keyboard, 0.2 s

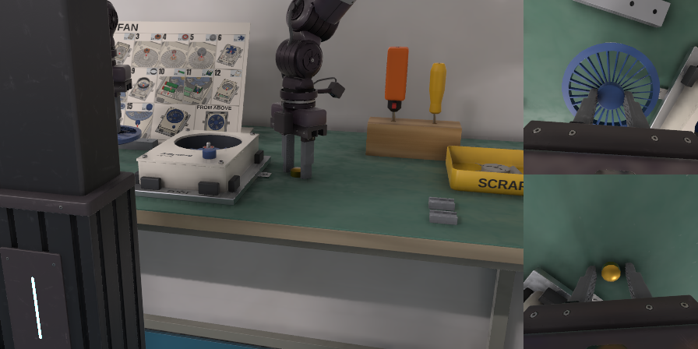R 68 324 1037, 0 100 0, 58 0 -81, 42. L -314 260 1112, 0 100 0, 100 0 -7, 37. Base. Camera 337, 0 31 95, 100 0 0

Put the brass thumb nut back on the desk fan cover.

R> x40 L> x10
